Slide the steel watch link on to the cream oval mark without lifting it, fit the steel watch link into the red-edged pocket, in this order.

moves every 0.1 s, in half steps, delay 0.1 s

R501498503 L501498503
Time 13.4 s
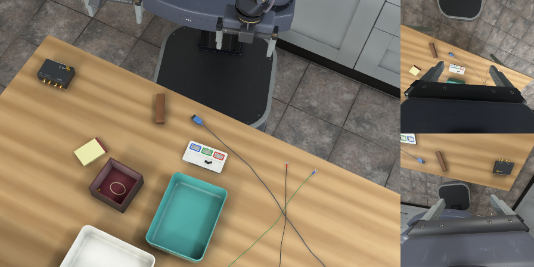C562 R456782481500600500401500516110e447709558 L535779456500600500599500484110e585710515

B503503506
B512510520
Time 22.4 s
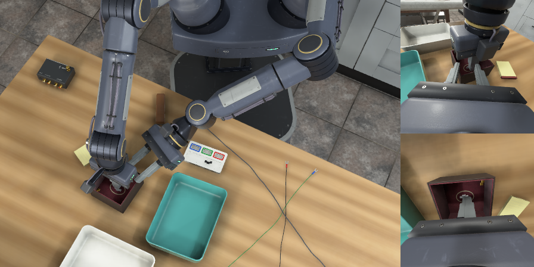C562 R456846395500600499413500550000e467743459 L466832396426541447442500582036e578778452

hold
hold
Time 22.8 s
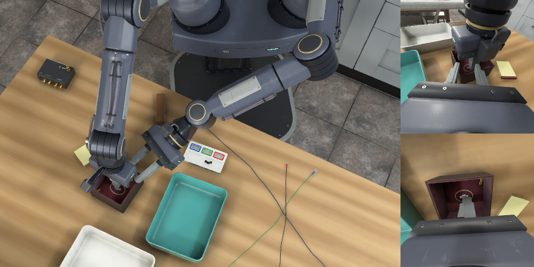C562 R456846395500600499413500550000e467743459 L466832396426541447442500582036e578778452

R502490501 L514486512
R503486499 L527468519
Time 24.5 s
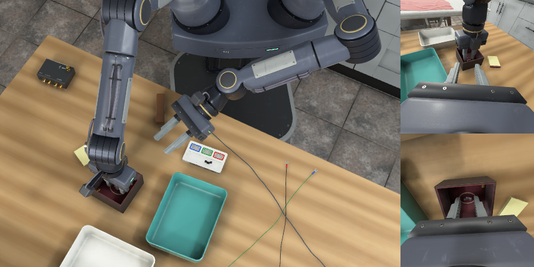C562 R456845392500600500413500550031e468744458 L485817409426542448442500582036e599762454

R502510501
R499506502
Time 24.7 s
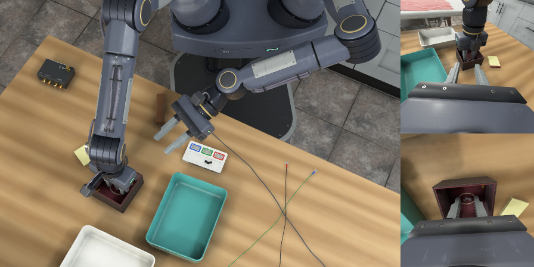C562 R457846392500600500413500550031e468745457 L485817409426542448442500582036e599762454

R501502503
hold
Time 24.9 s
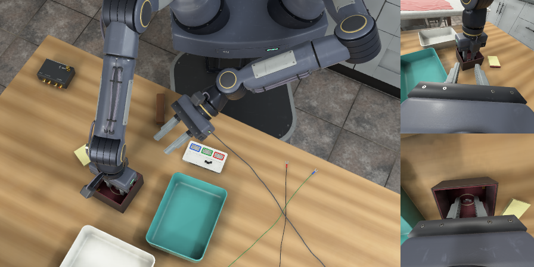C562 R456847392500600500413500550031e468745457 L485817409426542448442500582036e599762454

R504498501500500500495
hold
R501498503
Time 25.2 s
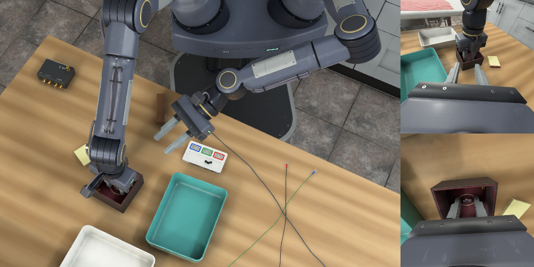C562 R457847392500600500413500550031e468745457 L485817409426542448442500582036e599762454

hold
R501498503500500500495
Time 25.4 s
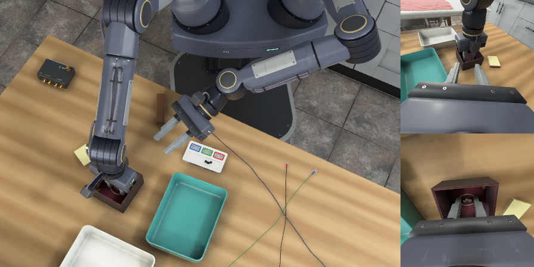C562 R457847392500600500413500550026e468745457 L485817409426542448442500582036e599762454

hold
R502498501500500500495
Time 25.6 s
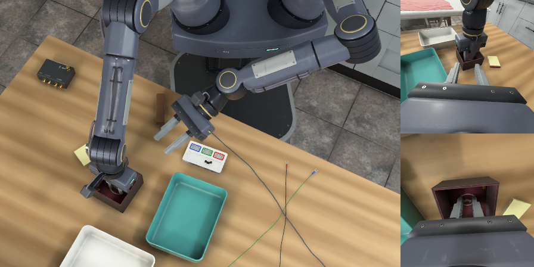C562 R457847392500600500413500550021e468745457 L485817409426542448442500582036e599762454

hold
hold
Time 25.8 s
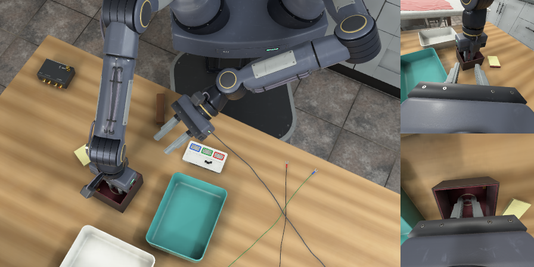C562 R457847392500600500413500550019e468745457 L485817409426542448442500582036e599762454

R501498503
R501498503500500500495
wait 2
L503498503
R501496503 L509498506500502500500
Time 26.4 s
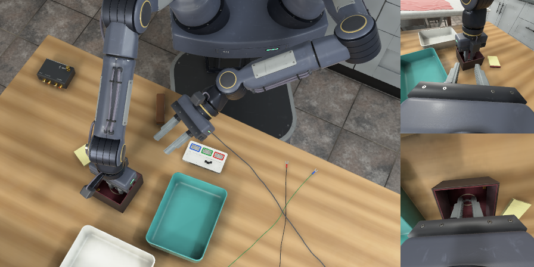C562 R457847392500600500413500550019e468745457 L485817409426543448442500582036e600762454

R501490503 L522496509499506497500
R502482501 L540494514500510496500
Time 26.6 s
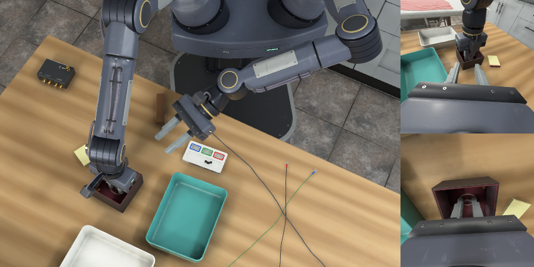C562 R456846392500600500413500550019e468745457 L487817410426543449444501583036e602761454

R502468501 L565492522499516491500
R503454503 L585494530499520487500
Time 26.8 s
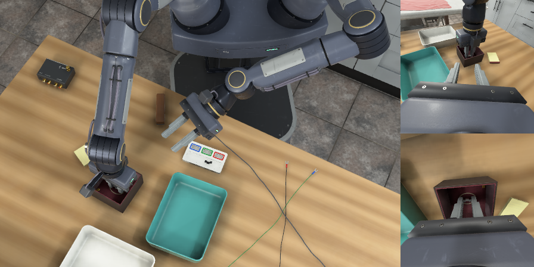C562 R457843392500600500413500550019e468743458 L494816412424545453449503586036e607756457

R510442506 L602490535500526485500
R520436508500498500500 L616490538500530485500
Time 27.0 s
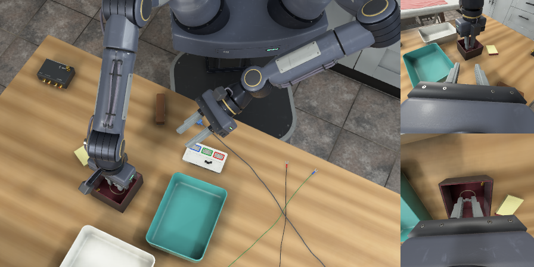C562 R458835393500600500413500550019e468740460 L508815416422550462460507591036e615748462

R537442515 L620490540500530485500
R556450521500496500500 L624490541499532482500
